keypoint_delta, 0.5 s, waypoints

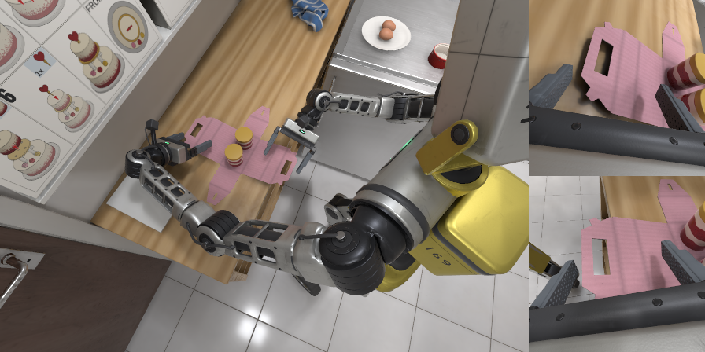R 60 718 348, -49 55 -68, -87 -28 41, 108. L -227 718 421, 49 56 67, 87 -27 -40, 108. Base. Camera 752, 0 93 38, 100 0 0

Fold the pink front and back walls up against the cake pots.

R487490505499500501500500503 L510497495502498499504499501 B500500500
